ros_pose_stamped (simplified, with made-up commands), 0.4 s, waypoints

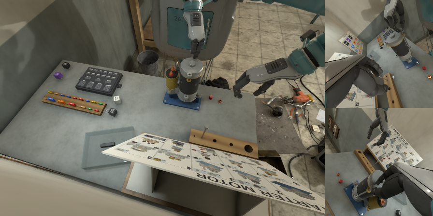R 340 57 253, 1 0 -100, 96 28 1, 2, tips 16 35 125, 17 60 125, 7 44 65. L 495 249 262, 0 0 -100, -24 97 0, 36, tips 15 -21 124, 24 -72 125, 6 -72 125. Base. Camera 847 83 668, -49 -16 -85, -26 97 -4
right_pose: {position: {x: 0.3398, y: 0.0575, z: 0.2528}, orientation: {x: 0.599, y: 0.800, z: 0.005, w: 0.005}}
right_gripper: {position: 0.0019}
right_thumb: {thumb_x: 0.0163, thumb_y: 0.0352, thumb_z: 0.1246}
right_index: {index_x: 0.0165, index_y: 0.0603, index_z: 0.1254}
right_middle: {middle_x: 0.0067, middle_y: 0.0439, middle_z: 0.0653}
left_pose: {position: {x: 0.4954, y: 0.2492, z: 0.2625}, orientation: {x: -0.120, y: 0.993, z: 0.002, w: 0.002}}
left_gripper: {position: 0.0362}
left_thumb: {thumb_x: 0.0154, thumb_y: -0.0211, thumb_z: 0.1241}
left_index: {index_x: 0.0236, index_y: -0.0725, index_z: 0.1255}
left_middle: {middle_x: 0.0065, middle_y: -0.0720, middle_z: 0.1254}
base: {forward: 0.0000, left: 0.0000, turn_left: 0.000}

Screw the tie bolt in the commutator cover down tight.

right_pose: {position: {x: 0.3393, y: 0.0572, z: 0.2528}, orientation: {x: 0.230, y: 0.973, z: 0.008, w: -0.001}}
right_gripper: {position: 0.0078}
right_thumb: {thumb_x: 0.0152, thumb_y: 0.0318, thumb_z: 0.1246}
right_index: {index_x: 0.0164, index_y: 0.0652, index_z: 0.1255}
right_middle: {middle_x: 0.0067, middle_y: 0.0439, middle_z: 0.0654}
left_pose: {position: {x: 0.4955, y: 0.2493, z: 0.2623}, orientation: {x: -0.120, y: 0.993, z: 0.002, w: 0.001}}
left_gripper: {position: 0.0364}
left_thumb: {thumb_x: 0.0156, thumb_y: -0.0208, thumb_z: 0.1241}
left_index: {index_x: 0.0234, index_y: -0.0724, index_z: 0.1255}
left_middle: {middle_x: 0.0065, middle_y: -0.0722, middle_z: 0.1254}
base: {forward: 0.0000, left: 0.0001, turn_left: 0.000}
